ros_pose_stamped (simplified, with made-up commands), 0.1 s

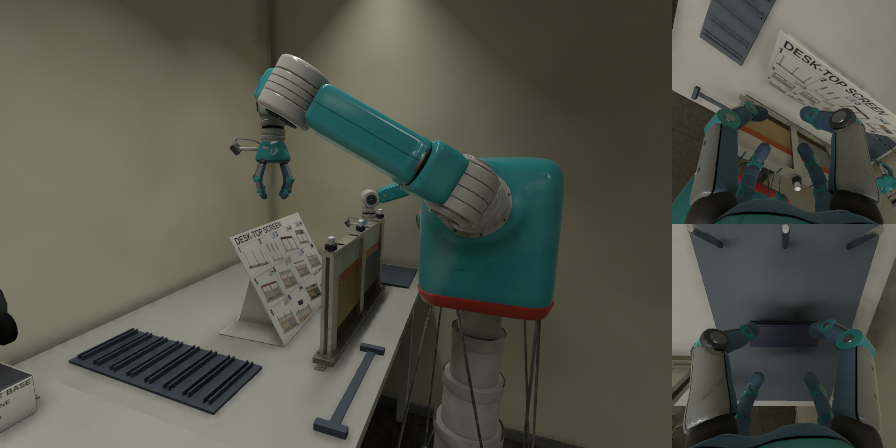R 451 -439 90, 0 0 -100, -65 -76 0, 74, tips 0 -43 123, 44 0 123, 0 44 123, -44 0 123. L 499 152 373, -1 0 -100, 99 -11 -1, 50, tips 0 32 123, 32 0 123, 0 -32 123, -32 0 123. Base. Camera -12 900 477, 40 -89 -19, -91 -42 3
right_pose: {position: {x: 0.4514, y: -0.4392, z: 0.0903}, orientation: {x: 0.939, y: -0.344, z: 0.001, w: 0.001}}
right_gripper: {position: 0.0735}
right_thumb: {thumb_x: 0.0000, thumb_y: -0.0433, thumb_z: 0.1232}
right_index: {index_x: 0.0438, index_y: 0.0000, index_z: 0.1228}
right_middle: {middle_x: 0.0000, middle_y: 0.0436, middle_z: 0.1231}
right_ring: {ring_x: -0.0436, ring_y: 0.0000, ring_z: 0.1231}
left_pose: {position: {x: 0.4994, y: 0.1516, z: 0.3725}, orientation: {x: -0.744, y: -0.668, z: 0.002, w: 0.002}}
left_gripper: {position: 0.0504}
left_thumb: {thumb_x: 0.0000, thumb_y: 0.0318, thumb_z: 0.1233}
left_index: {index_x: 0.0321, index_y: 0.0000, index_z: 0.1227}
left_middle: {middle_x: 0.0000, middle_y: -0.0320, middle_z: 0.1229}
left_ring: {ring_x: -0.0319, ring_y: 0.0000, ring_z: 0.1228}
base: {forward: 0.0000, left: 0.0000, turn_left: 0.000}

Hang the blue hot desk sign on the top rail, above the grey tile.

right_pose: {position: {x: 0.4521, y: -0.4392, z: 0.0808}, orientation: {x: 0.939, y: -0.344, z: 0.001, w: 0.001}}
right_gripper: {position: 0.0741}
right_thumb: {thumb_x: 0.0000, thumb_y: -0.0432, thumb_z: 0.1232}
right_index: {index_x: 0.0442, index_y: 0.0000, index_z: 0.1226}
right_middle: {middle_x: 0.0000, middle_y: 0.0441, middle_z: 0.1228}
right_ring: {ring_x: -0.0441, ring_y: 0.0000, ring_z: 0.1228}
left_pose: {position: {x: 0.4991, y: 0.1516, z: 0.3726}, orientation: {x: -0.744, y: -0.668, z: 0.002, w: 0.002}}
left_gripper: {position: 0.0500}
left_thumb: {thumb_x: 0.0000, thumb_y: 0.0314, thumb_z: 0.1232}
left_index: {index_x: 0.0321, index_y: 0.0000, index_z: 0.1226}
left_middle: {middle_x: 0.0000, middle_y: -0.0321, middle_z: 0.1228}
left_ring: {ring_x: -0.0316, ring_y: 0.0000, ring_z: 0.1228}
base: {forward: 0.0001, left: 0.0000, turn_left: -0.001}
